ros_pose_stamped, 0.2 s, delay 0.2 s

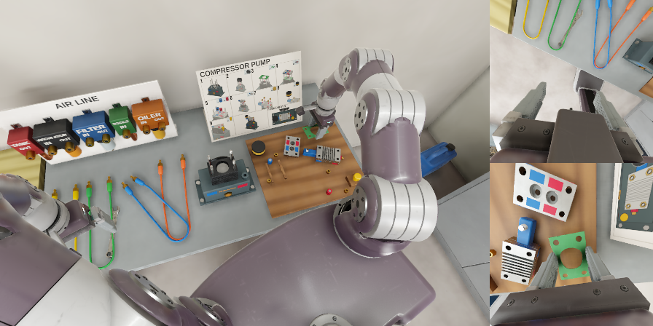R 444 -468 47, 0 -1 -100, 98 -20 0, 53. L 352 315 322, 0 0 -100, 0 -100 0, 94. Base. Camera 63 97 906, 41 -25 -88, -52 -85 0
right_pose: {position: {x: 0.4441, y: -0.4675, z: 0.0472}, orientation: {x: 0.774, y: 0.633, z: -0.002, w: 0.002}}
right_gripper: {position: 0.0530}
left_pose: {position: {x: 0.3522, y: 0.3145, z: 0.3216}, orientation: {x: -1.000, y: 0.000, z: 0.001, w: 0.000}}
left_gripper: {position: 0.0940}
base: {forward: 0.0000, left: 0.0000, turn_left: 0.000}

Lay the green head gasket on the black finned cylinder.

right_pose: {position: {x: 0.4437, y: -0.4084, z: 0.0997}, orientation: {x: 0.777, y: 0.629, z: -0.006, w: 0.000}}
right_gripper: {position: 0.0498}
left_pose: {position: {x: 0.3520, y: 0.3151, z: 0.3216}, orientation: {x: -1.000, y: 0.000, z: 0.000, w: 0.000}}
base: {forward: 0.0000, left: -0.0001, turn_left: 0.000}
